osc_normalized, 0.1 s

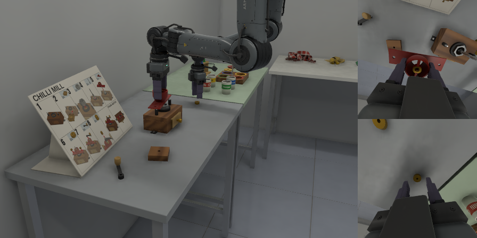R 380 -295 53, 0 0 -100, 73 -68 0, 46. L 348 168 201, 0 0 -100, 20 -98 0, 58. Base. Camera -202 1199 581, 38 -84 -38, -91 -42 0

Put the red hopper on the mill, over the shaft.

[0.000, 0.000, 0.000, 0.000, 0.000, 0.000, 0.03, 0.067, -0.159, 0.055, -0.001, 0.007, -0.042, -0.01, 0.000, 0.000, 0.000]
